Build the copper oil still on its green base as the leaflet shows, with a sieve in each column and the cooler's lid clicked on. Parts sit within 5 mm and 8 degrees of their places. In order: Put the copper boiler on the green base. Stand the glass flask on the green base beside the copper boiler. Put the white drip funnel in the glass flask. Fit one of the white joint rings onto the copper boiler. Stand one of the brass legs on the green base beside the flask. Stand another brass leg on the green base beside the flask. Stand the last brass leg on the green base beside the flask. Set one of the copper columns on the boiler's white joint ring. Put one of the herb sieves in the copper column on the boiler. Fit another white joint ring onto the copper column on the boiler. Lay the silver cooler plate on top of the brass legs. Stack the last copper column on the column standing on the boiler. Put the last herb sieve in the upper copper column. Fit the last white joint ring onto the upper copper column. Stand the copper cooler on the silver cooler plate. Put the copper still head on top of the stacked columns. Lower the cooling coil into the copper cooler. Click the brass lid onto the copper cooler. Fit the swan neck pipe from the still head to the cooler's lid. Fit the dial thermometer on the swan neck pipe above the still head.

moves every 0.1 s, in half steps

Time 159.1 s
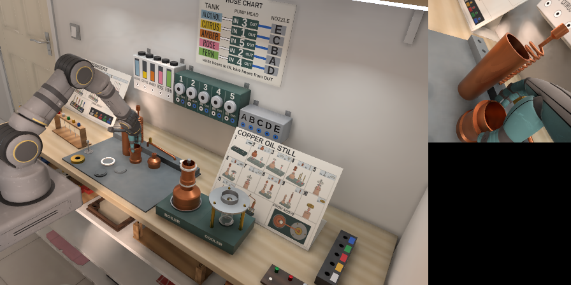C529 R429684560500600500510500600051t513508605i520571605m505571605e403579488

Rt500504500i500495500m500495500
Rt500504500i500495500m500495500
Rt500504500i500495500m500495500
Rt500499500i501500500m501500500
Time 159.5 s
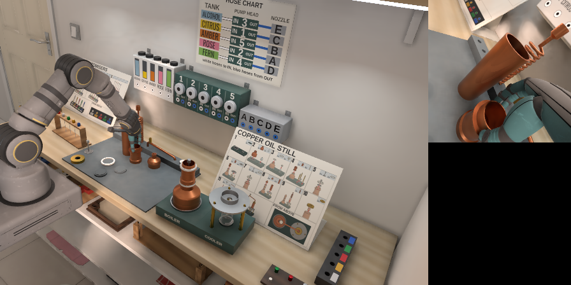C529 R429684560500600500510499600043t513511605i520566605m505566605e403579488

Rt500506499i500498499m500498499
Rt501513498i500495499m500495498
Rt501517497i499492499m500492498
hold
Rt501517497i499490499m500491498
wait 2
R501472499i499491499
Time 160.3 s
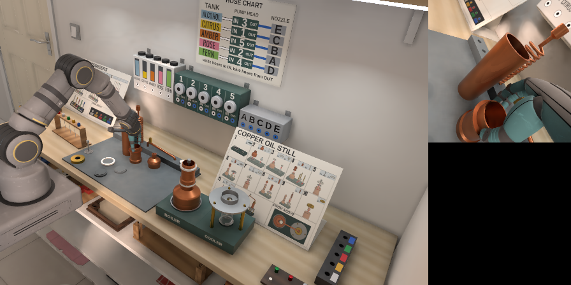C529 R429684560500600501510499600040t513513604i520565605m505565605e403579488

R504444496500502500500
R517416481500506500500
R534402458500512500500
R559398430500520500500
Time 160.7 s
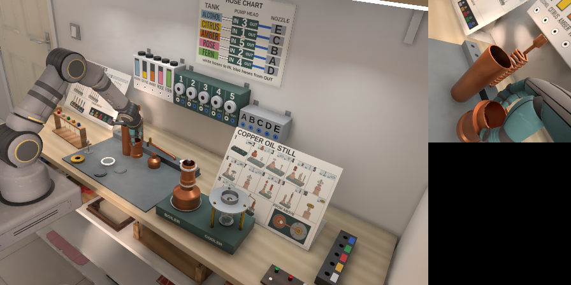C529 R431674558500600501512499599040t513513604i520565605m505565605e398573485

R579400405500528500500
R591404388499534501500
R597408378499536501500
R599408376499536501500
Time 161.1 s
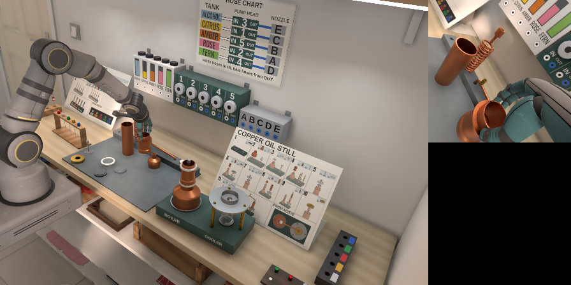C529 R444658543500600501528499596040t513513604i520565605m505565605e393564474

R600410375499536499500
R602408376499536499500
R602410376499538499500
R603410375499538501500
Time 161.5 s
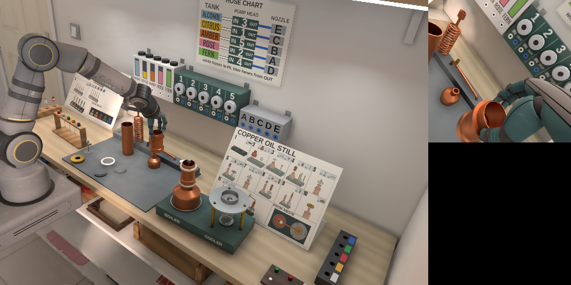C529 R459644523501600501546499589040t513513604i520565605m505565605e390560465

R602412376499538501500
R603414375499538501500
R602414376500538500500
R597420378499536499500
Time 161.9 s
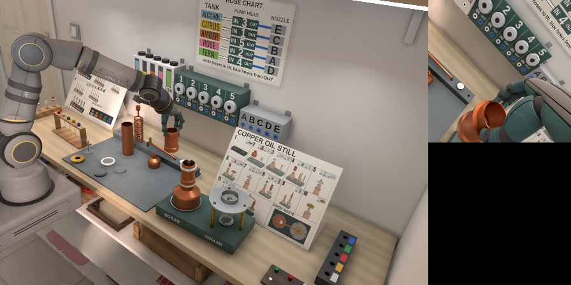C529 R475630504500600501564500577040t513513604i520565605m505565605e390559460

R591430385499534499500
R578458403499528499500e529510510
R561490425500522500500
R538526454
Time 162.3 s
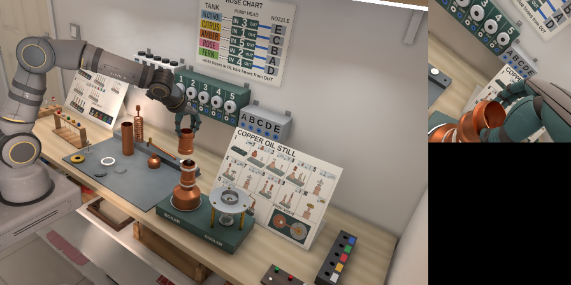C529 R488622487500600500575500566040t513513604i520565605m505565605e394560460

R521546476
R508542491499504499500
R503526497
hold
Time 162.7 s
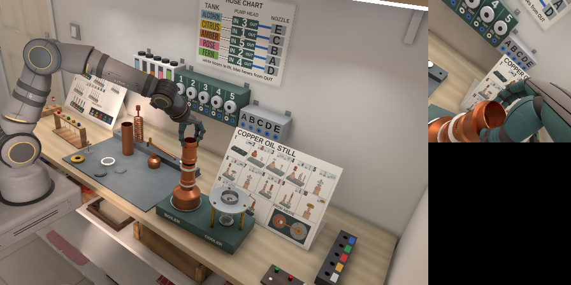C529 R491628484500600500578500563040t513513604i520565605m505565605e397561462

hold
hold
Rt502517498m500492499
hold
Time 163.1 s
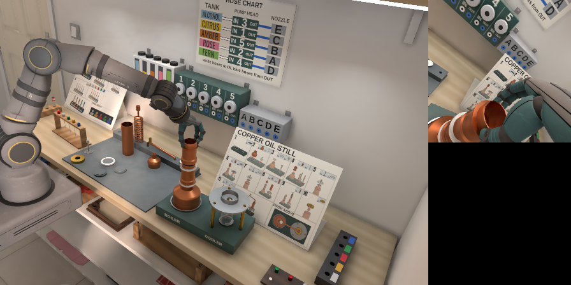C529 R491629484500600500578500563040t513513604i520565605m505565605e397561462

hold
R499498501
hold
hold
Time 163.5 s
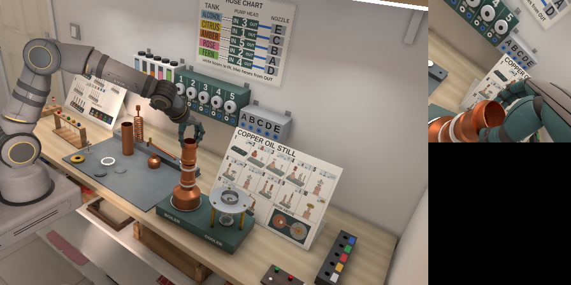C529 R490629485501600500578500563040t514513605i520565605m505565605e397561462

hold
R501500501
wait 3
R501500501
R503504503
R506508502
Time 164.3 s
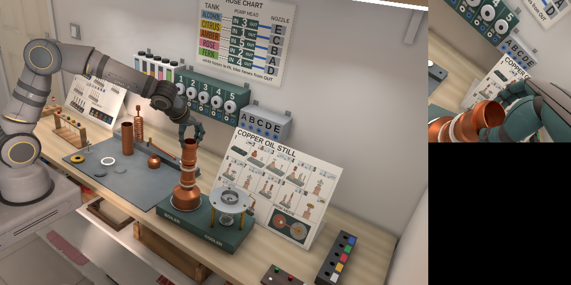C529 R491630485500600500578500563040t514513605i520565605m505565605e397562462

R504510501
R501510501
R501510501
R500510500
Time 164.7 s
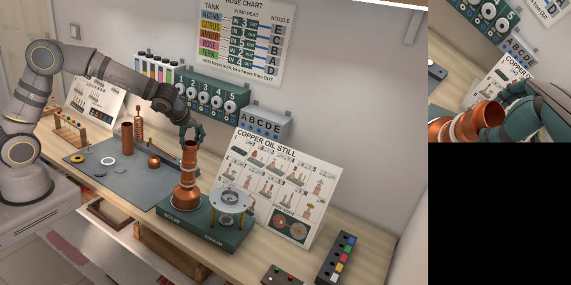C529 R491631485501600500578500563040t514513605i520565605m505565605e398562462

R500510500500500503500
R500510500
R500508500
R500510500
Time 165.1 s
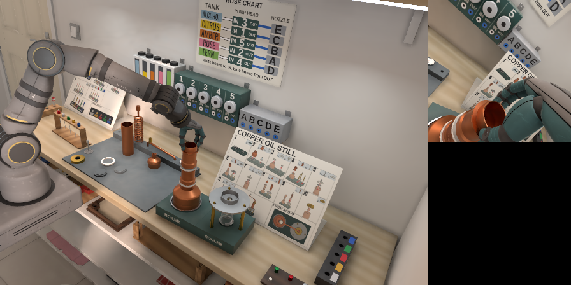C529 R491633485499600500578501563040t514513605i520565605m505565605e398562463

R500510500
R500508500
hold
hold
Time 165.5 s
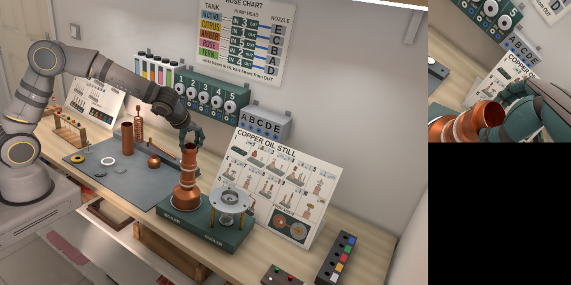C529 R491634485499600500578500563040t514513605i520565605m505565605e399563463

R501502501t501513498i498493499m500494499
Rt500504500i499498500m500498500
Rt500499500i500501500m500501500
Rt500499500i501501500
R500502500t500499500i501502500m500502500
Rt500498500i500503500m500503500
Rt500495500i500506500m500506500
